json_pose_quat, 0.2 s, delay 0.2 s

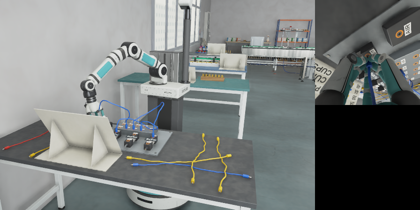R 695 -120 901, -3 22 -97, -21 95 22, 8, tips 0 -12 145, 15 -5 146, 8 11 145, -5 8 146, -8 -3 146. Base. Camera 1951 869 1499, -87 -40 -29, -42 91 1
{"arm": {"position": [0.695, -0.120, 0.901], "rotation": [0.001, 0.106, -0.988, -0.112], "gripper": 0.008, "thumb": [0.000, -0.012, 0.145], "index": [0.015, -0.005, 0.146], "middle": [0.008, 0.011, 0.145], "ring": [-0.005, 0.008, 0.146], "little": [-0.008, -0.003, 0.146]}, "base": [0.000, 0.000, 0.000]}

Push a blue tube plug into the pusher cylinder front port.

{"arm": {"position": [0.696, -0.121, 0.896], "gripper": 0.019, "thumb": [0.000, 0.009, 0.130], "index": [-0.019, 0.006, 0.119], "middle": [-0.011, -0.015, 0.120], "ring": [0.015, -0.020, 0.118], "little": [0.023, 0.008, 0.118]}}
